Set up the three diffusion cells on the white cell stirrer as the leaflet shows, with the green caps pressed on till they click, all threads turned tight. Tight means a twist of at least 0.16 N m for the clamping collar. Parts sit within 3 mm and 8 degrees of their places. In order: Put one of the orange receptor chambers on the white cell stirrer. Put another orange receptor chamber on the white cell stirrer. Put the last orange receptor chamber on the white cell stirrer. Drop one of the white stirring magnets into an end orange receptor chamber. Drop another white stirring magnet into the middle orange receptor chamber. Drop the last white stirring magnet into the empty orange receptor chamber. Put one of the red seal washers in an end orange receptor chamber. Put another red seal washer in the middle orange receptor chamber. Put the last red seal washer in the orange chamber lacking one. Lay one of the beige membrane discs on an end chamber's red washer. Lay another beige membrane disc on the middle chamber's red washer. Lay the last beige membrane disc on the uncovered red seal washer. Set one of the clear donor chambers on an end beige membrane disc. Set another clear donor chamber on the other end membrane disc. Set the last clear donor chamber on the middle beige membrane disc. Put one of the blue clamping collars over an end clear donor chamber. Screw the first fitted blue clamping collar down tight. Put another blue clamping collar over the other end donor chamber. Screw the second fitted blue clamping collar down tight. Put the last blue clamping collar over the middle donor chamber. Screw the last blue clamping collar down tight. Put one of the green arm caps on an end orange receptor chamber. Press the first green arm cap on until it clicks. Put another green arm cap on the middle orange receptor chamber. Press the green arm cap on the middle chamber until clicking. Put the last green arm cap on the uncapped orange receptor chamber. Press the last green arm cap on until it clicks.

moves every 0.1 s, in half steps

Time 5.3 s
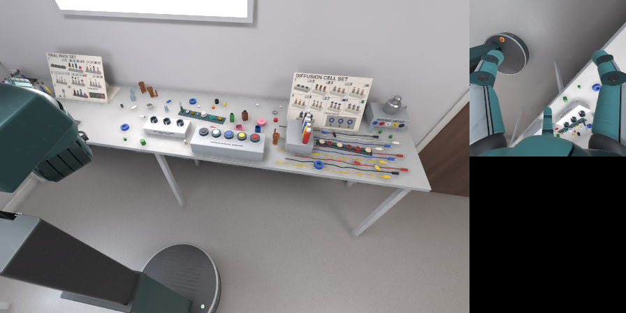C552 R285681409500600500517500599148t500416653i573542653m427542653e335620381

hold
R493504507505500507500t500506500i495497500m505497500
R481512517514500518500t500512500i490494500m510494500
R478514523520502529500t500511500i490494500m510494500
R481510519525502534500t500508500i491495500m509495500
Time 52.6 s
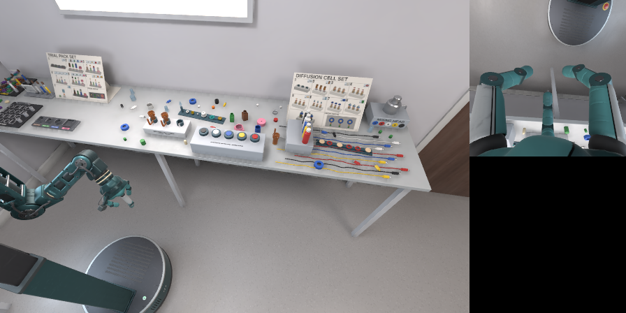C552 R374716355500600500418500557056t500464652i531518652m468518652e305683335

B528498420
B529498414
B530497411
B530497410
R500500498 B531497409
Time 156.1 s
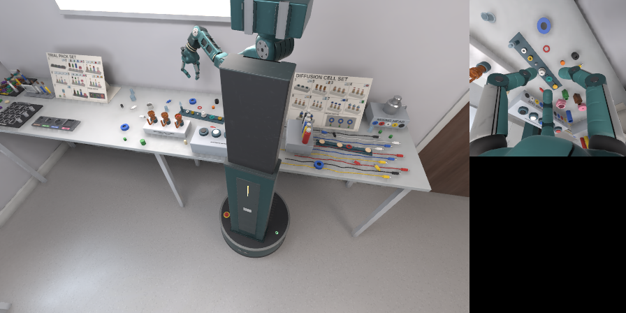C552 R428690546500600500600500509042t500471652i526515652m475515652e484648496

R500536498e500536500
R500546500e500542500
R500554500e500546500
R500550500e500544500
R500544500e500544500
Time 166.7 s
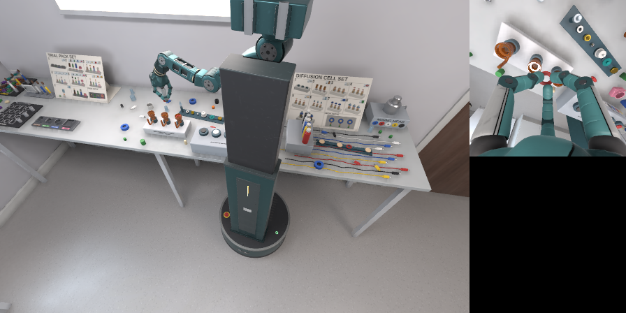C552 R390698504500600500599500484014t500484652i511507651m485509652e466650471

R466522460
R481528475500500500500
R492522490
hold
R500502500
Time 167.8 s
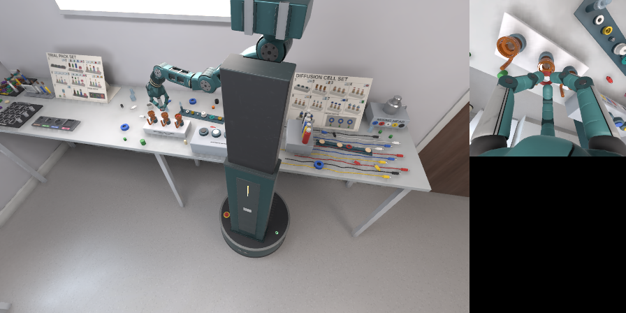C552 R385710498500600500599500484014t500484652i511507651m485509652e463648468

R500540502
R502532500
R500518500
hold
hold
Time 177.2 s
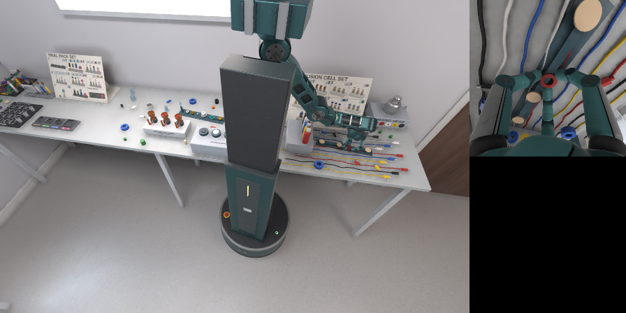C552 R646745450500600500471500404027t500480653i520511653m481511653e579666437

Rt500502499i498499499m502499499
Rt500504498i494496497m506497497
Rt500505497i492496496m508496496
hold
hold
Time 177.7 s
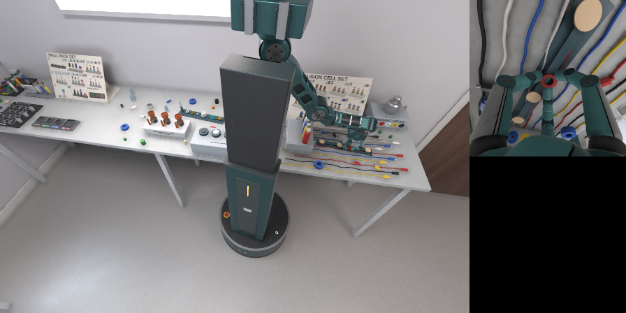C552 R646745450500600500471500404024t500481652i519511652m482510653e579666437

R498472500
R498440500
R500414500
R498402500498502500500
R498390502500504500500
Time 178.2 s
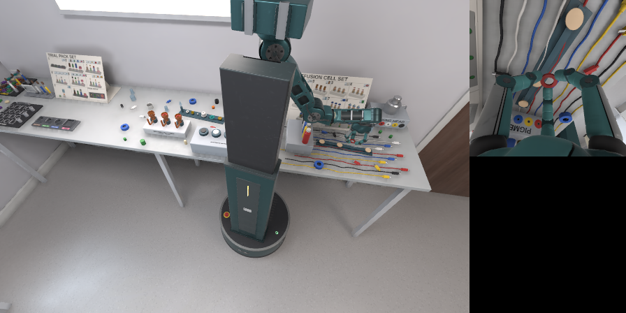C552 R646729450501600500471500404024t500481652i519511652m482510653e575669437

R494390504500504500500
R483394519
R466408540500498502500
R445440563500490502500
R430472578500484502500
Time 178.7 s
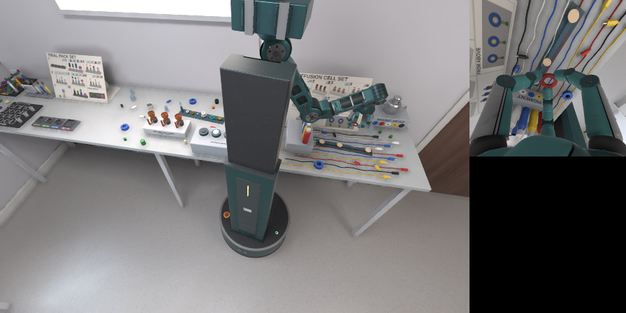C552 R639705457501600500472500404024t500481652i519511652m482510653e572671440

R422494586500480502500
R422500588500480500500
R422502586500478500500
R422502584500478502500
R422500582500476502500
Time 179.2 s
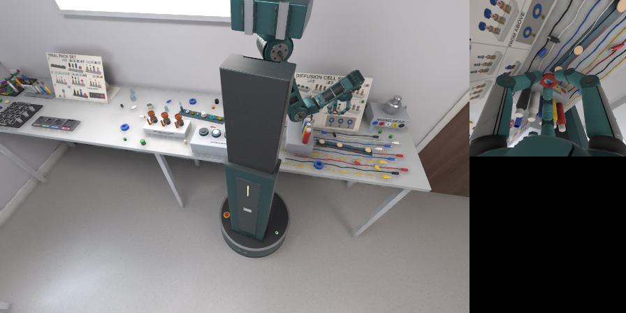C552 R619704479501600500490500400024t500481652i519511652m482510653e560676448

R418500582500474502500
R414500578500474500500
R409502573500474502500
R405502565502472502500
R403500559502472502500
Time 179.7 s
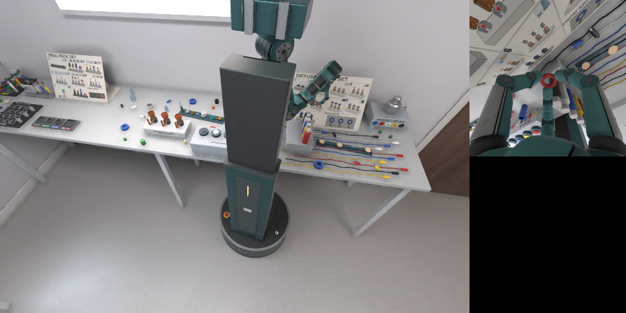C552 R597704499501600499514499401024t500481652i519511652m482510653e549680453

R398500549502472500500
R394500541500472500500
R389502531500472502500
R389502521500470502500
R386502512500468502500
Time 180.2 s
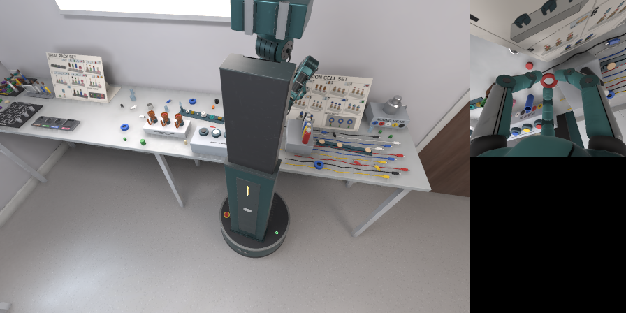C552 R569705509501600499539499408024t500481652i519511652m482510653e537682452

R386500504500468502500
R386500498500466502500
R388500495500466502500
R396500497500466502500
R408502499500468502500
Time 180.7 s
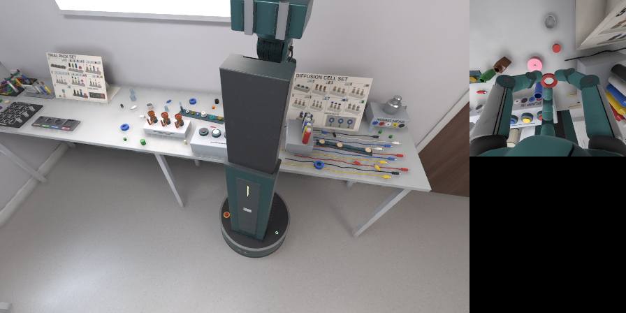C552 R540705509501600499565499424024t500481652i519511652m482510653e529683445

R426504498500474502500
R444504499500480502500
R468502500500488502500
hold
hold
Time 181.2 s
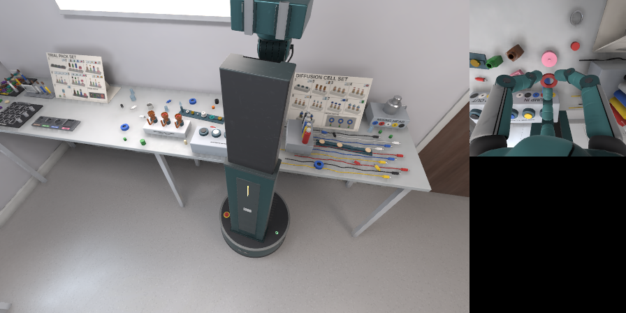C552 R527705508501600499576499435024t500481652i519511652m482510653e527684444

hold
R500500500
B499500500
B493500503
B481500508
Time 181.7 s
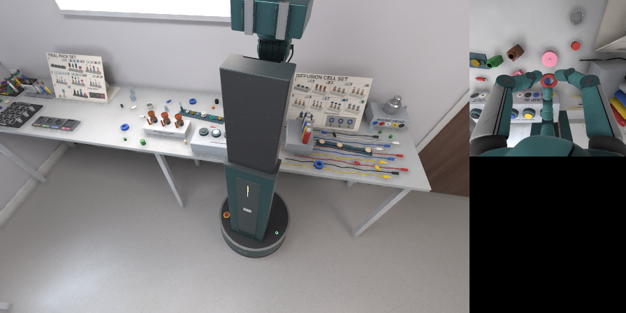C552 R527705508501600499576499434024t500481652i519511652m482510653e527684443

B466500515
B453499522
B444498527
B438498528
B435498526
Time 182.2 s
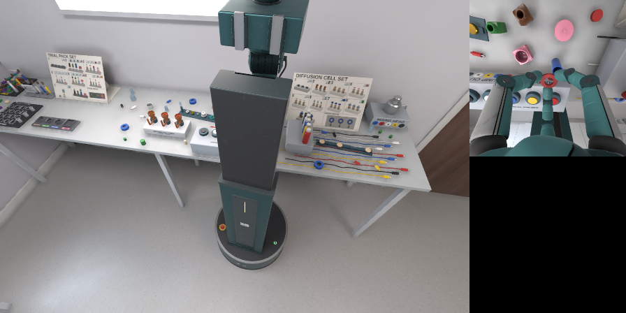C552 R513705485501600499580499440024t500481652i519511652m482510653e518684421

B436498526
B442499525
B450499521
B461499517
Ri493497497m508496496 B473499512
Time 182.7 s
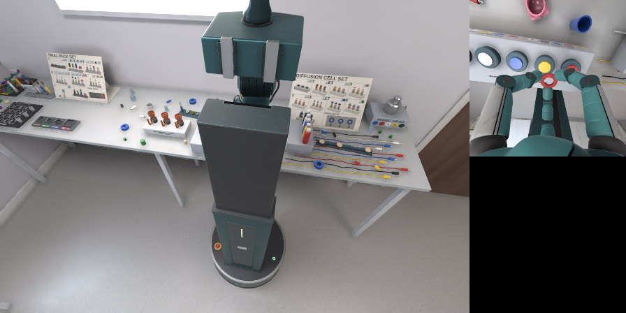C552 R498705457501600500585499447024t500481652i519511652m482510653e509684394

hold
B504500504
B519500511
B533500523
B545501532
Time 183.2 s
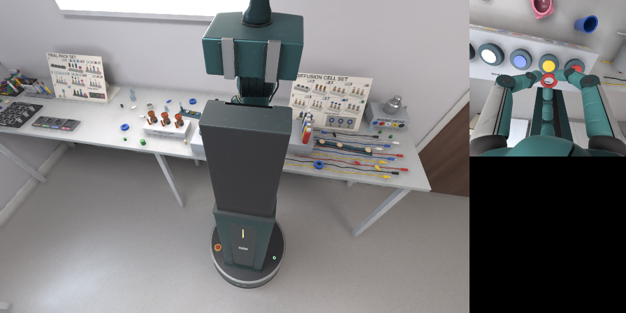C552 R496705460501600500587499450024t500481652i519511652m483510652e509684397

B555502541
R497502506 B561503545
Rm507497497 B564503545
B564503543
B561502541
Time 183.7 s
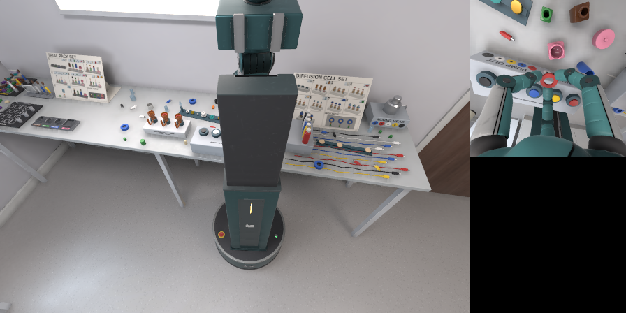C552 R486705489501600500593499464024t500481652i519511652m483510652e508684428

B554502536
B544501530
Rm507497497 B531501522
Rm507497497 B517501512
R503496493m507497497
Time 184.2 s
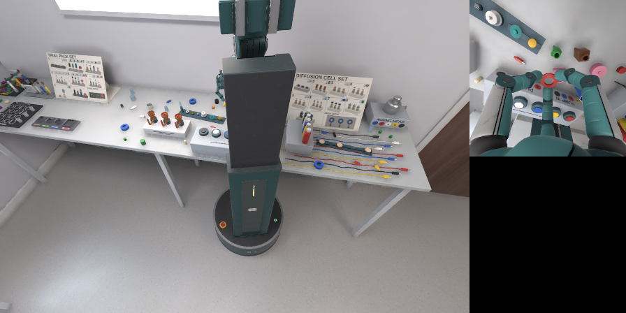C552 R476706508501600499596499474024t500481652i519511652m483510652e505684448

Rm507497497
Rt500504499m507497497
R501500498m508497497
Rm507497497
Rm507497497
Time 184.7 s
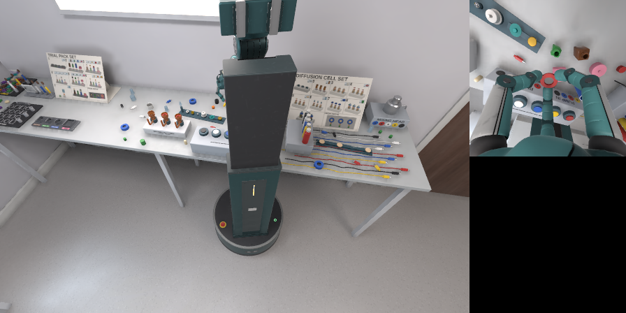C552 R477705507501600500596499473024t500480653i519511652m483510652e505684448

Rm507497497
Rm507497497
Rm507497497
Rm507497497
R496500500m507497497 B500500500
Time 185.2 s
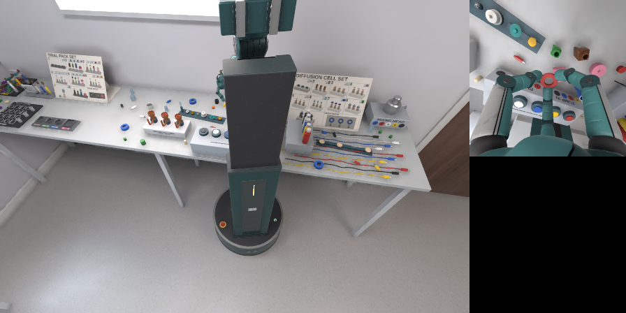C552 R477705507501600500596499473024t500481653i519511652m483510652e505684448

R470498500500494500500m507497497
R442496497500488500500m507498497
R415496495500484500500m507498497
R398494494500484500500m507498497
R388494494499484502500m507497497
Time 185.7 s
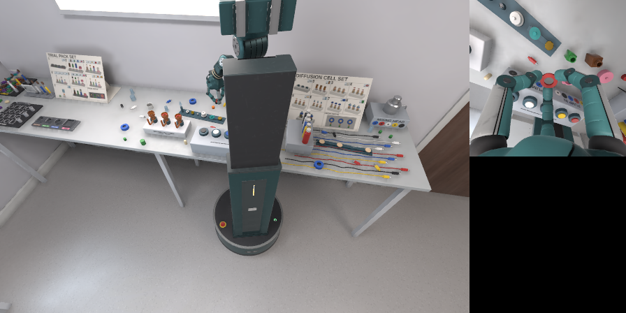C552 R461704506501600500599499483024t500481653i519511652m483510652e501683454

R383492494499486502500m507497497
R383492494499490502500t500505498m507497497
R383492494501492503500m507498497
R383494494i493495497m507498497
R381494493m507498497
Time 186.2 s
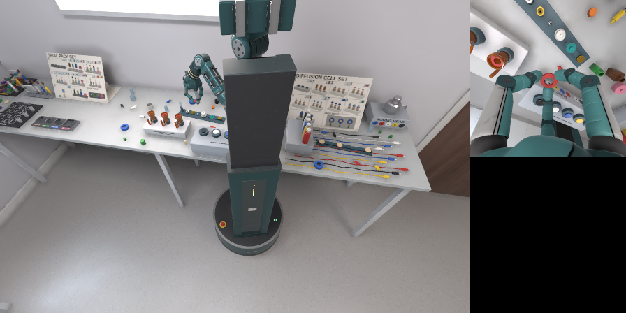C552 R431703505501600500600499492024t500481653i519511652m482510652e487680464

R383492494m507497497
R383492494m507497497
R383492494499502502500m507498497
R383492494499504502500m507498497
R383492494501506503500m507498497
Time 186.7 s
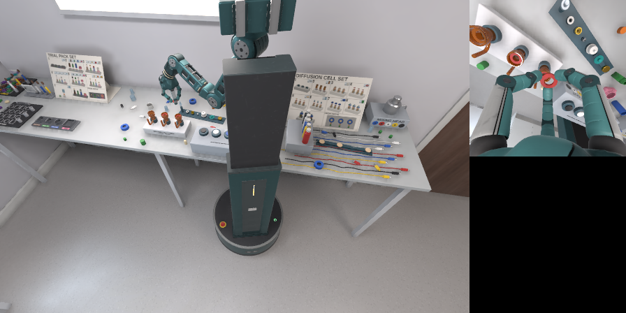C552 R400701503501600499600499491024t500481653i519511652m482510652e468671470

R385494495501508503500m507498497
R385494495501508503500m507498497
R389496497501508503500m507498497
R399502497501508503500m507498498
R416512497m507498498
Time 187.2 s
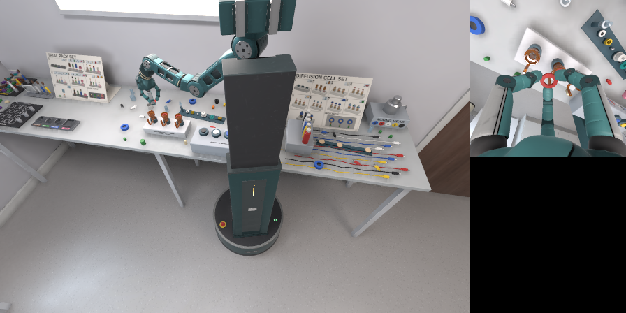C552 R371700501501600500599499484024t500481653i519511652m482510652e447655472

R444524498m507498498
R470530500m507497497
R490522504m507497497
R498508504m507497497
Rm507498497
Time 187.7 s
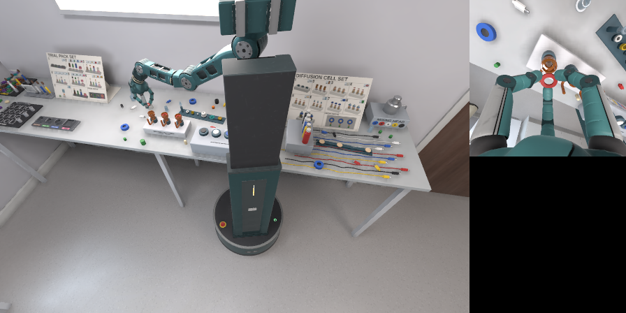C552 R363705501500600500599500484024t500481653i519511652m482510652e441648473

Rm507498497
Rm507498497
Rm507498497
R499510502m507498497
R499530502m507498497
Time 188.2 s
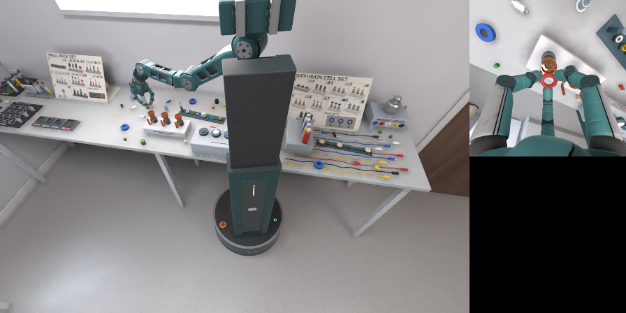C552 R363707501500600500599500483024t500481653i519511652m482510652e441648473

R499544502501502498500m507498497
R500548500m507498498
R500540500500500500500m507498498
R500530500m507498498
R500516500m507498497
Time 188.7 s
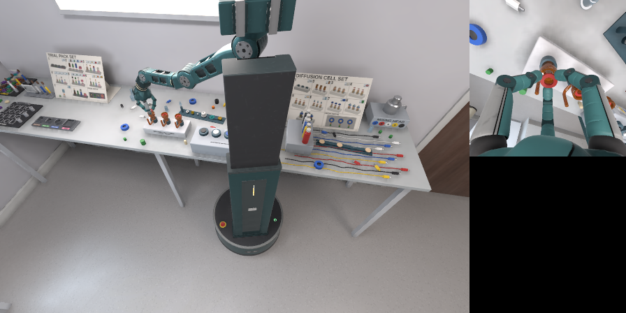C552 R363717501500600500599500483024t500481653i519511652m482510652e440646473

R500508500m507498497
Rm507498497
Ri493496497m507498497
Rm507498498
Rt500502499i497498499m503499499
Rt500499500i499500500m500500501
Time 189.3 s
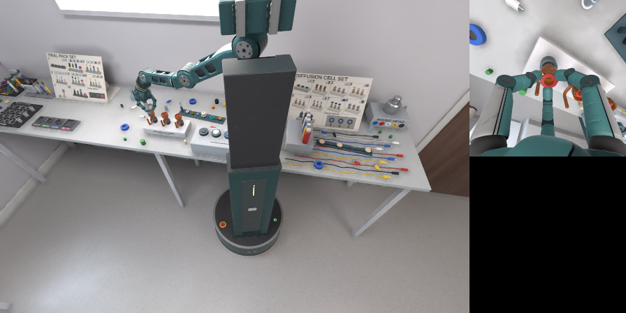C552 R363717501500600500599500483025t500481653i519511652m482510652e439645473

Ri501500500m499500500
Rt500499500i501501500m498501500
Rt500498500i502501500m498501500
Rt500497500i502501500m497502500
Rt500494500i504502500m494503500
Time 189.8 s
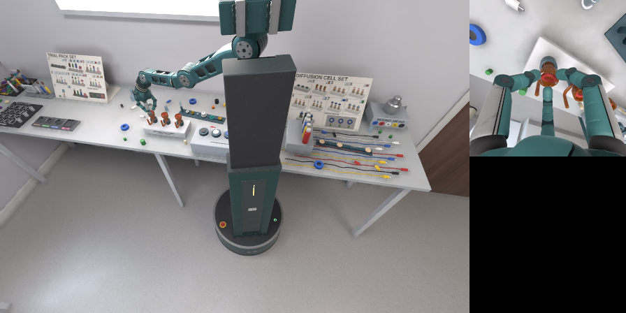C552 R363717501500600500599500483030t500477653i521512653m480511652e439645473

Ri502501500m494504501
Rm494503501
Rm497502501
Rm501500500
hold
hold
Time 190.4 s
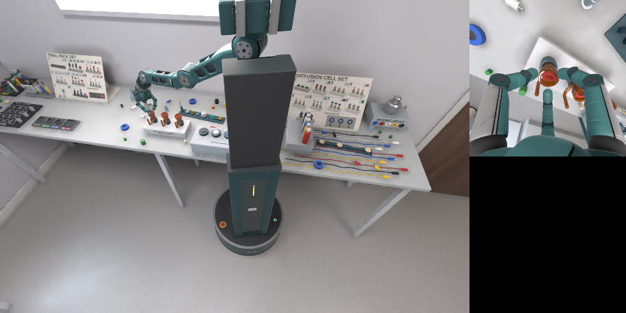C552 R363717501500600500599500483039t500473653i523513653m475514653e439645473

R503488499t500506500i495497500m505497500
R504478500500494500500t500512500i490494500m510494500
R504484500500462500500t500512500i490494500m511494500
R502494501498426499500t500504498i495497498m505497498
R499498502499434502500t500502499i498499499m502499499
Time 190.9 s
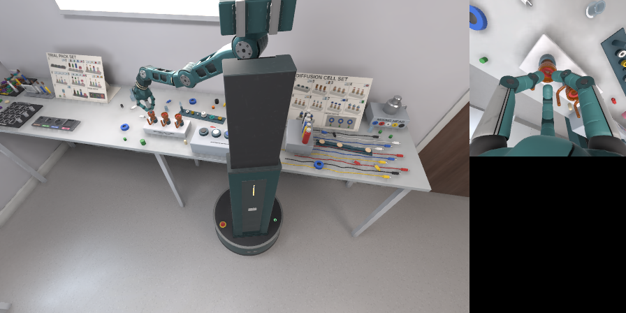C552 R364715501501600500600499509016t500484652i514508652m485509653e439643476

R497496501499468502500t500502499i498499499m502499499
Rt500506499i494497498m506496498
Rt500506498i493496497m507496497
hold
Rt500496502i504502502m497501502
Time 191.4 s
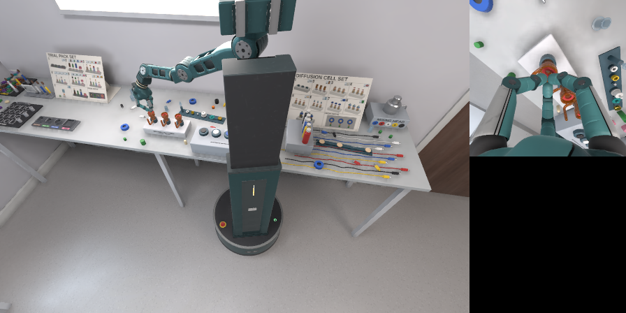C552 R363714501500600500597500523002t500490650i508504649m491505649e438640478

Ri505503503m496502503
hold
Rt500499500
R500500500
hold
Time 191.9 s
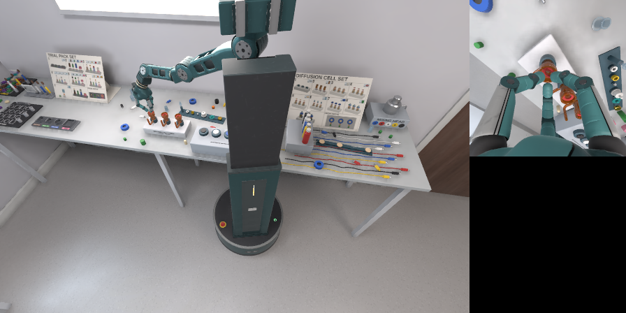C552 R363714501500600500597500523012t500486652i512507652m488507652e438640478

hold
R500502500
R500506500
R500508500
R500506500
R502506501
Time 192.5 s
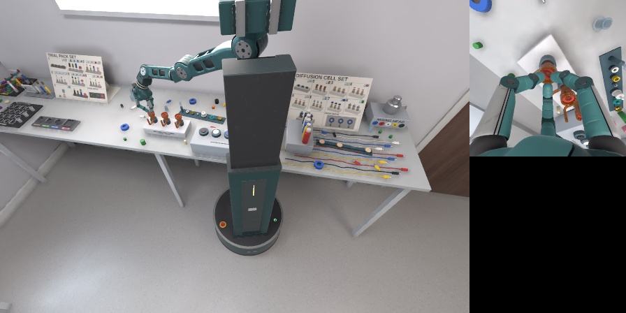C552 R363716501500600500597500523012t500486652i512507652m488507652e437638478

R502506501
R502508501
R500508500
R500506500
hold
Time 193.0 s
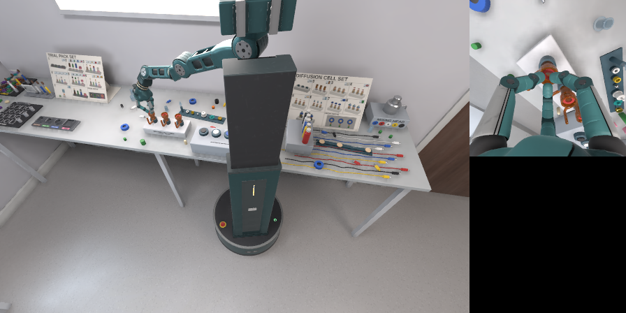C552 R363717501500600500597500523011t500486652i511506651m488507652e436635479

Ri503502502
Rt500500501
Rt500498501i505503502m498501500
R502500501t500491501i511506502m493504500
R502496501t500483500i518510502m489506500
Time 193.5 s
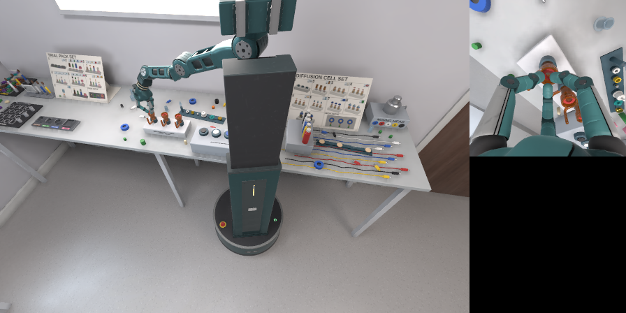C552 R363717501500600500597500523015t500483653i513507652m486508652e436636479

Ri519511501m489506500
R500498500t500495499i510506500m494504500
Rt500501500i500500499
Ri496497499
Rt500498500i499499500m497502500
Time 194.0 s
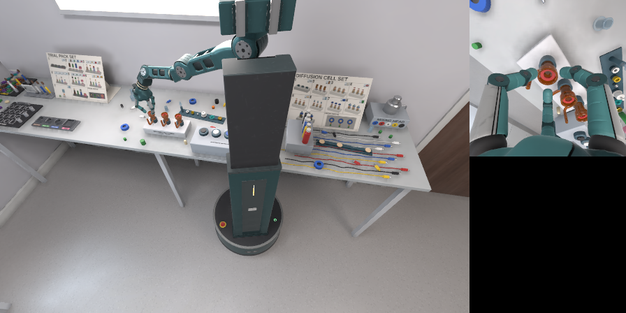C552 R363716501500600500597500523041t500472652i526515652m476514652e437638478

R500480500t500497500
R500452500
R510426502500502500500
R523408503500504500500
R552420506500508500500
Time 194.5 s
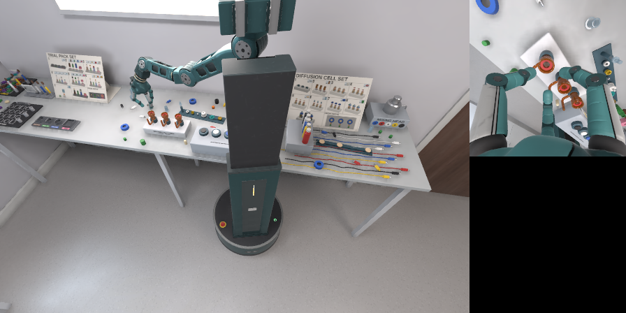C552 R365703502500600500598500521045t500469652i527515652m473515652e442646476

R582444511500512500500
R607470515499516497500
R620486518499520497500
R629498519499522497500
R633502519499522497500
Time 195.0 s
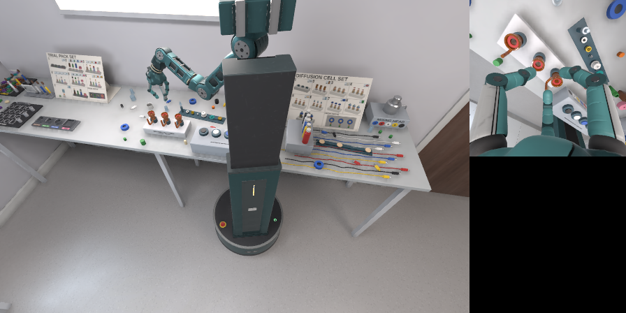C552 R392694505499600500600501507045t500469652i527515652m473515652e460665474

R631502518501524498500
R633502519501526498500
R633502519499528497500
R633500519499530497500
R630502520498532499500
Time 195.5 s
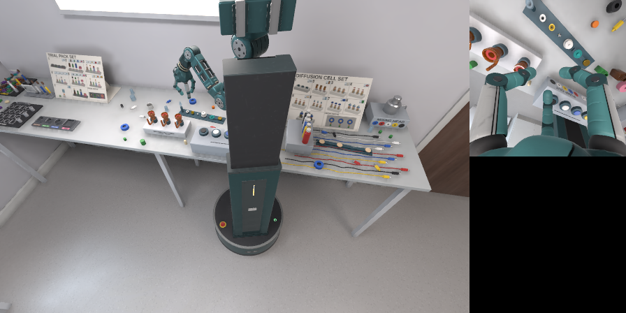C552 R425694510500600500599500483045t500469652i527515652m473515652e481676470

R630502520498534499500
R631502518499538497500
R630502520501540498500
R630502520501544498500
R630502520501546498500
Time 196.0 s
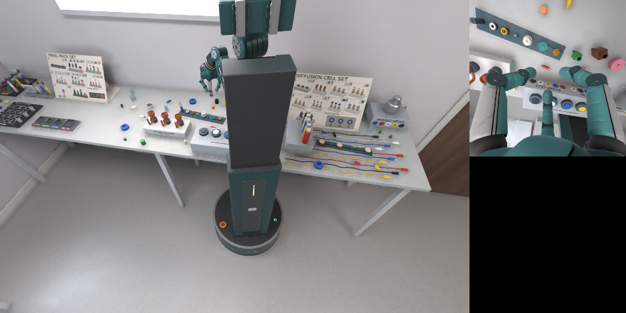C552 R459695514499600500587501451045t500469652i527515652m473515652e497682462

R631502518499550497500
R631502518499552497500
R632500516501554498500
R632500510501554498500
R634502502501556498500
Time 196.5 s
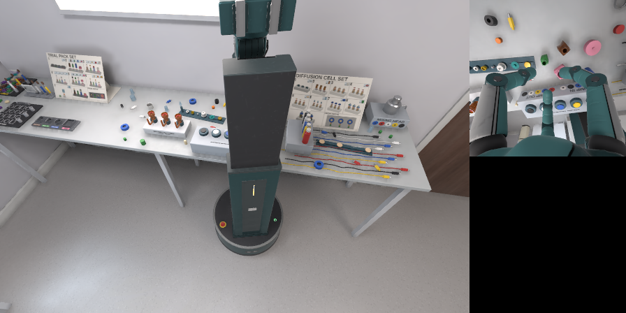C552 R493694518499600500556501417045t500469652i527515652m473515652e505683456

R634502496499558497500
R634502487499558497500
R632502480499558497500
R630502470499558497500
R628500463500560496500
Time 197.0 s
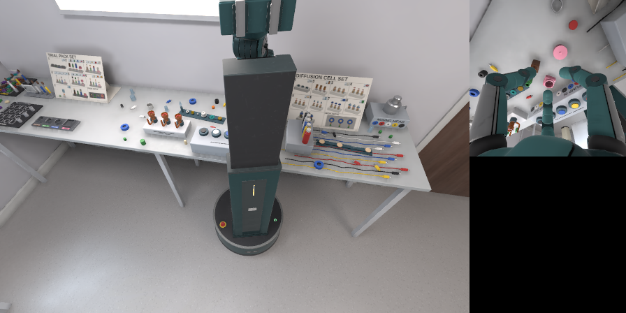C552 R526695513499600500508500400045t500469652i527515652m473515652e509683453

R625500455500560496500
R624500448501558498500
R622502443501556498500
R619502439499556497500
R620502438499554497500
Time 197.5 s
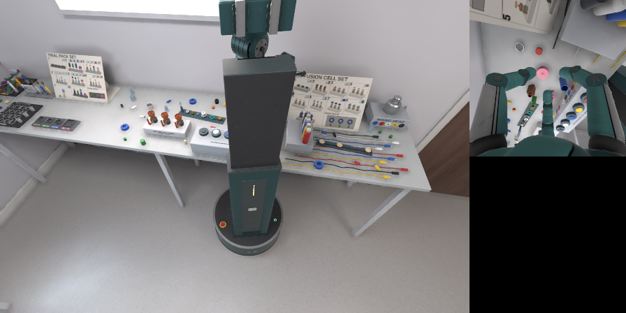C552 R557695499499600501458500409045t500469652i527515652m473515652e514683452

R620500436499552497500
R619502435500550496500
R619500435500546494500
R619500433501542492500
R619500433502540490500
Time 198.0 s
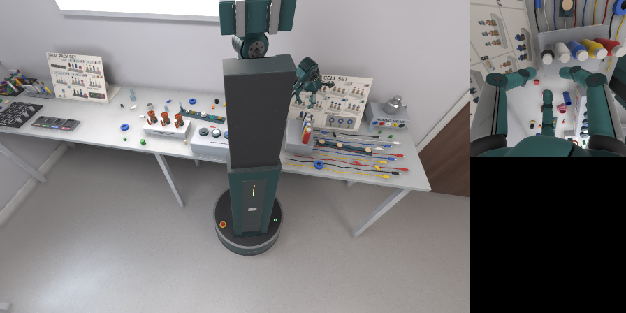C552 R586695482502600501424502435045t500469652i527515652m473515652e525681453

R619502433502538490500
R619500435502534490500
R619500435501530492500
R619500433501528492500
R617510434500526494500
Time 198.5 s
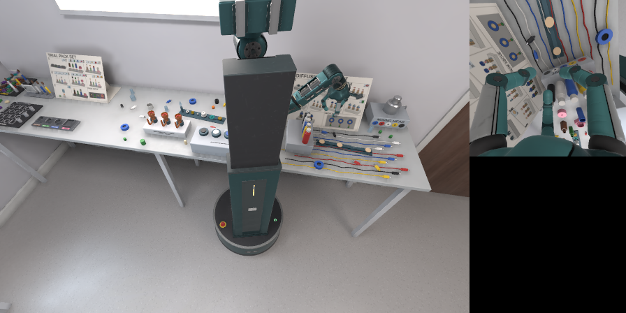C552 R616695465508600502409508460045t500469652i527515652m473515652e541676450

R611530438500524496500
R591560449500520500500
R557594468499514502500
R526596485499508502500
R508560497
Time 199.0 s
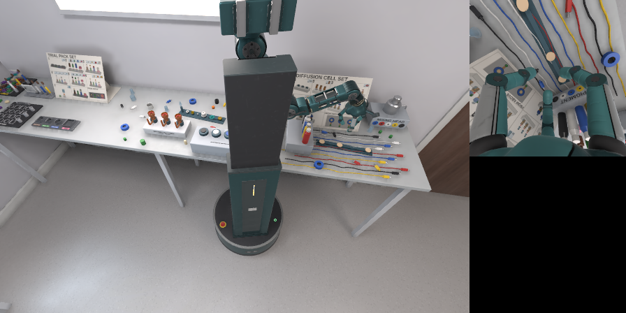C552 R635711455507600501403507475045t500469652i527515652m473515652e549672447

R502520501
hold
R500502500500500500500
hold
hold
